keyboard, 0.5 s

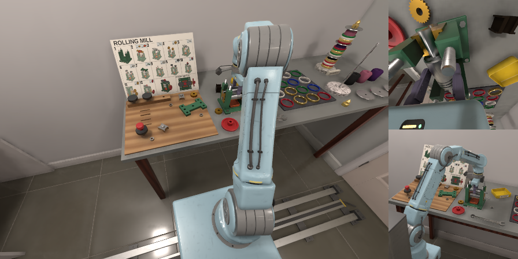R 204 448 641, 0 100 0, -24 0 97, 44. Base. Camera 556, 0 78 63, 100 0 0

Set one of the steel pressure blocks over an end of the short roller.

> a19 r52 w2 q6 x16
